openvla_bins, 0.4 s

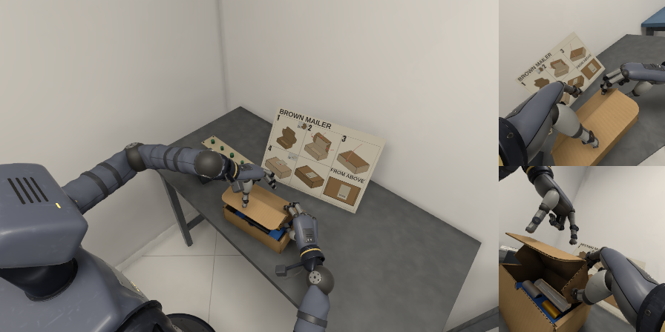R 124 166 860, -28 -14 95, 9 -99 -12, 42, tips 15 18 125, 24 75 126, 6 75 126, -10 40 66, -22 40 59. L 31 89 835, 22 72 66, -81 51 -30, 96, tips 15 9 124, 24 -101 126, 7 -103 125, -10 -40 66, -21 -38 59. Base. Camera 865, -1 -70 -71

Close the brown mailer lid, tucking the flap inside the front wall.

128 128 128 128 128 128 101 128 128 128 128 128 128 128 128 128 128 128 128 128 128 128 141 142 113 158 95 109 255 128 128 128 128 128 128 128 128 128 128 128 128 128 128 128 128 128 128
